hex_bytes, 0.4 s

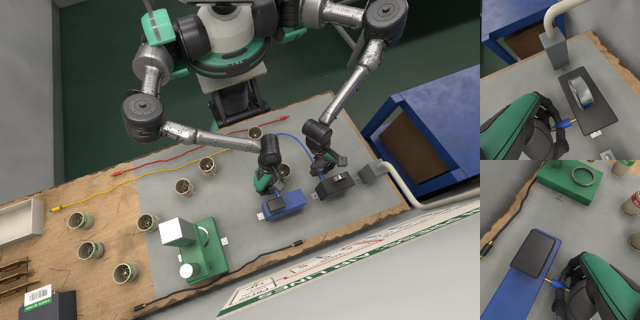R 67 766 208, 57 82 -8, -80 53 -27, 0, tips 17 36 105, 18 57 108, 7 45 63, -10 43 55, -22 42 51. L 211 769 260, -27 88 -40, -85 -41 -33, 0, tips 18 -35 106, 19 -57 107, 6 -45 63, -10 -43 56, -22 -41 51. Base. Camera 1609, -7 92 39, 100 8 0

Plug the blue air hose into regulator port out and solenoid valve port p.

7528077D8800800800FFF800800800800800800800800800800800800800800800800800800800800800FFF800800800800800800800800800800800800800800800805800801
